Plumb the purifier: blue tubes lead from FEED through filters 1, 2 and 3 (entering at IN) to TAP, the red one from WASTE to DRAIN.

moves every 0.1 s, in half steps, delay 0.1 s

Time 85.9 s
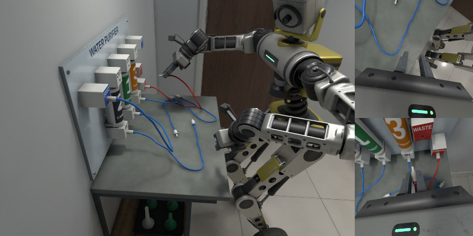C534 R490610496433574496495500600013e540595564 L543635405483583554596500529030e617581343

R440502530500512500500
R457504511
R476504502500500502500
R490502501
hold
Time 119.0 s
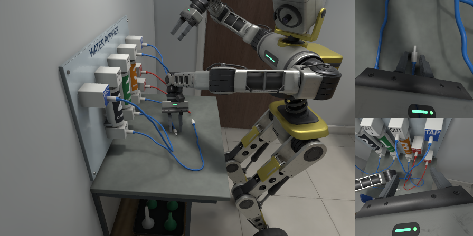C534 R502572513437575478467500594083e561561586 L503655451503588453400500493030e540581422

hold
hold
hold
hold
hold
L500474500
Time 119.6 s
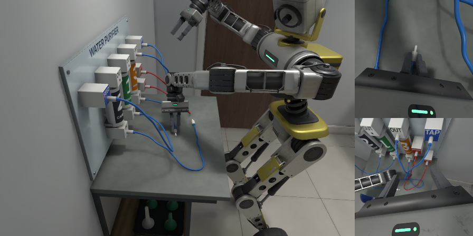C534 R502572513437575478467500594083e561561586 L503655451503588453400500493013e540581422

L502446500500502500500
L504426491500510500500
L510422481500522500500
L512432476500530500500
L515446471500536500500
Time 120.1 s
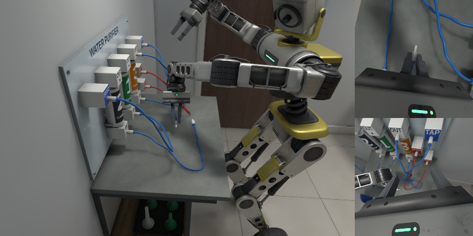C534 R502572513437575478467500594083e561561586 L504641450499589453400500501013e541571416

L515456469500538498500
L515456469500538500500
L515456471500536500500
L513456472500536500500
L511454472500538498500
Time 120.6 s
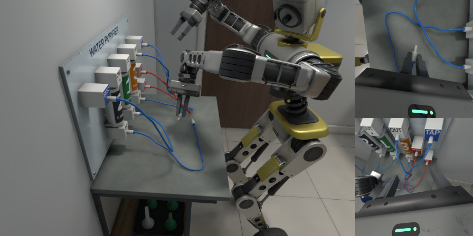C534 R502572513437575478467500594083e561561586 L509628442483589457406499535013e545560401

L508452473500538500500
L504448474500536500500
L500446475500536500500
L494442475498538500500
L487440474498538500500
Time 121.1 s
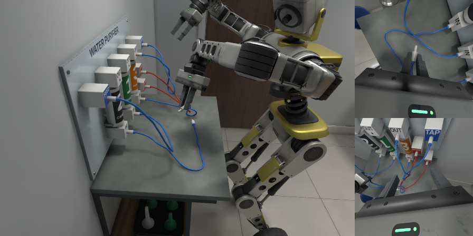C534 R502572513437575478467500594083e561561586 L510614435469589465424499565013e552552388

L484438477500536500500
L482438478500536500500
L481436476500538500500
L481434476500538500500e535486466
L476440479500538500500
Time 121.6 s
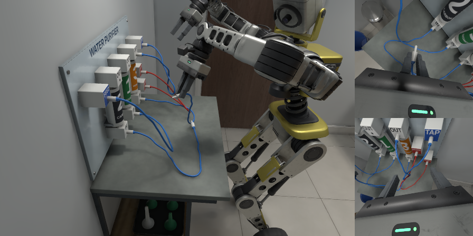C534 R502572513437575478467500594083e561561586 L507599429460588476448500585013e561549376

L469446483500538500500
L458458488500538500500
L447468493498538500500
L432482501498538500500
L425494505500536500500
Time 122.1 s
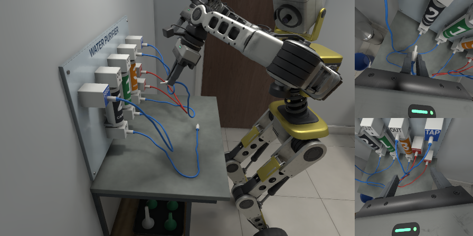C534 R502572513437575478467500594083e561561586 L496584424454588493484500599013e565548372

L427500506500528500500
L437502504500518502500
L456502505500510502500
L474502503
hold
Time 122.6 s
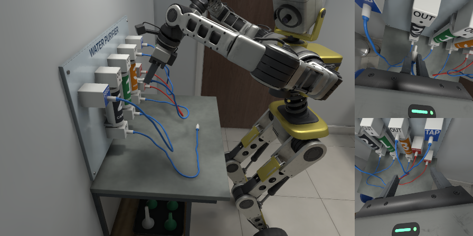C534 R502572513437575478467500594083e561561586 L479584425453588504506499600013e558552378

L498500500
hold
hold
hold
L486500502
L469500502
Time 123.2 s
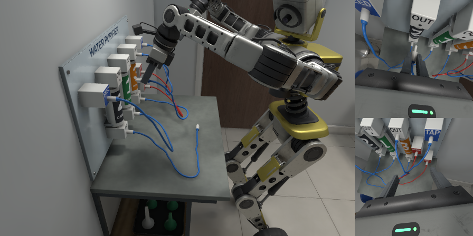C534 R502572513437575478467500594083e561561586 L478584425453588504506499600013e558552379

L463500501
L463500501
L468500502
L469500502
L471500501
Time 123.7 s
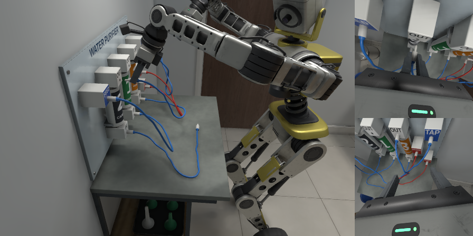C534 R502572513437575478467500594083e561561586 L468584426453588504507499600013e553553385

L474500503
L472500503499500502500
L468500502
L457500503500500506500
L453500502500500508500
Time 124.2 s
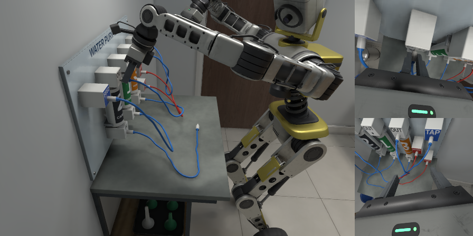C534 R502571513437574478467500594083e561561586 L463584426454589503507500600013e550554393

R494504500500500500500 L453500502501500512500
R490506502 L457500503
hold
hold
L484500502502500510500
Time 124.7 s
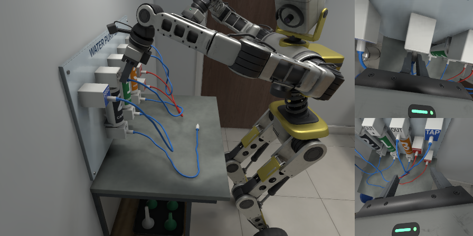C534 R503571513436574478467500594083e561561586 L461584426455589503507500600013e548555397

R490506501 L504500499502500508500
L508500498501500504500
L506500500
hold
hold
L506500500500500500515
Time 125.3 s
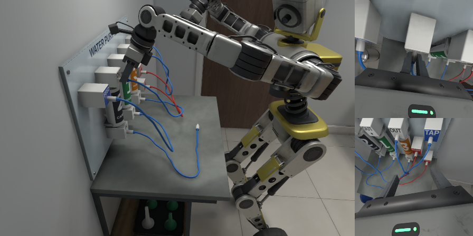C534 R502572514437574478467500594083e561561586 L461584426453588503506500600013e549554393

hold
hold
hold
hold
hold
L516478498
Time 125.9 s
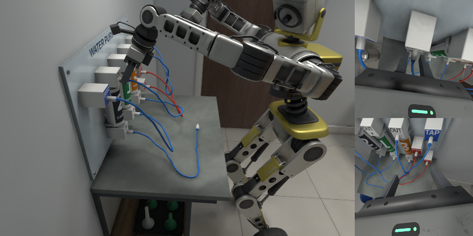C534 R502572513437574478467500594083e561561586 L462584426453588503506500600028e550554392

L535458499500502500500
L561450505500510500500
L575460512500520500500e539476449
L575490520500528502500
L567520526500536502500
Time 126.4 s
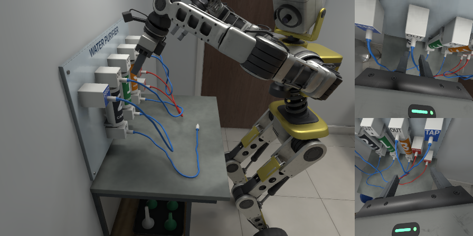C534 R502572513437574478467500594083e561561586 L473575427453588507514500599028e556549384

L557540529500540500500
L552548526502540500500
L548554525502538501500
L545558522502538501500
L543560522502540501500
